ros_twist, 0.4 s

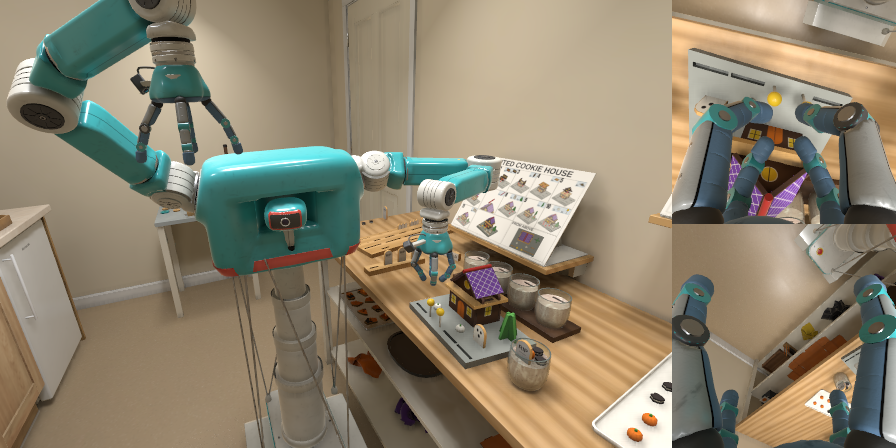R 372 -195 531, 0 0 -100, 0 100 0, 126, tips 0 -73 123, 72 0 123, 0 72 123, -72 0 123. L 316 312 165, 1 0 -100, -51 -86 0, 29, tips 0 21 123, 21 0 123, 0 -21 123, -21 0 123. Base. Camera 987 -157 598, -90 29 -33, 33 94 -5

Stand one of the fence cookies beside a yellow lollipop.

right_twist: {linear: {x: 0.000, y: 0.000, z: 0.000}, angular: {x: 0.00, y: 0.00, z: 0.00}}
right_gripper: {position: 0.126}
right_thumb: {thumb_x: 0.000, thumb_y: 0.000, thumb_z: 0.000}
right_index: {index_x: 0.000, index_y: 0.000, index_z: 0.000}
right_middle: {middle_x: 0.000, middle_y: 0.000, middle_z: 0.000}
right_ring: {ring_x: 0.000, ring_y: 0.000, ring_z: 0.000}
left_twist: {linear: {x: 0.000, y: 0.000, z: 0.000}, angular: {x: 0.00, y: 0.00, z: 0.00}}
left_gripper: {position: 0.030}
left_thumb: {thumb_x: 0.000, thumb_y: 0.000, thumb_z: 0.000}
left_index: {index_x: 0.000, index_y: 0.000, index_z: 0.000}
left_middle: {middle_x: 0.000, middle_y: 0.000, middle_z: 0.000}
left_ring: {ring_x: 0.000, ring_y: 0.000, ring_z: 0.000}
cmd_vel: {linear: {x: -0.218, y: -0.006}, angular: {z: 0.076}}
